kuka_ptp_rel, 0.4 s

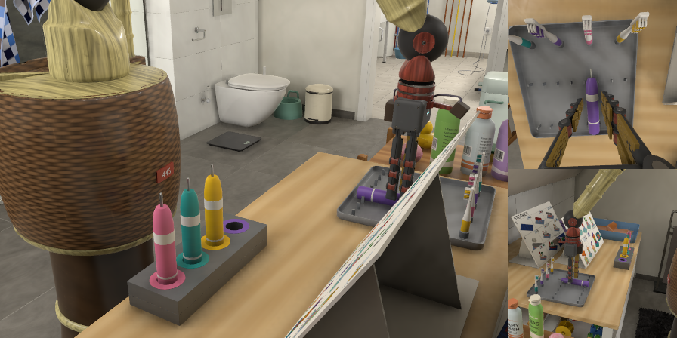R joints -10 49 9 88 0 35 -166, 668 118 849, -1 -1 -100, -6 -100 1, 38. Torso joints 285. Base. Camera 783 -811 1262, -39 84 -39, 91 42 0

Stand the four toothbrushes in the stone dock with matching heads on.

PTP_REL {A1 0.05, A2 0.77, A3 0.61, A4 -0.16, A5 0.23, A6 -1.60, A7 -0.26}
GRIP(15.4)
